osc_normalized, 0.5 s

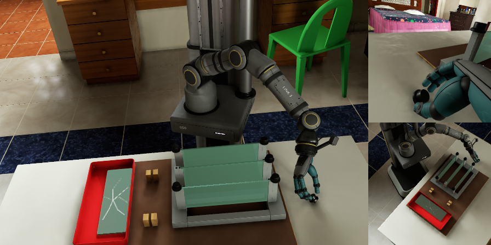R 471 481 27, 39 48 -78, 83 -55 8, 28, tips 12 19 104, 20 60 105, 6 60 105. Base. Camera 1309 467 937, -72 -32 -61, -34 94 -9

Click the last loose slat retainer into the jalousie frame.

[0.004, 0.003, -0.003, 0.000, 0.000, 0.000, 0.54, -0.001, 0.033, 0.000, 0.000, -0.029, 0.000, 0.000, -0.038, 0.000, 0.000, 0.000, 0.000]
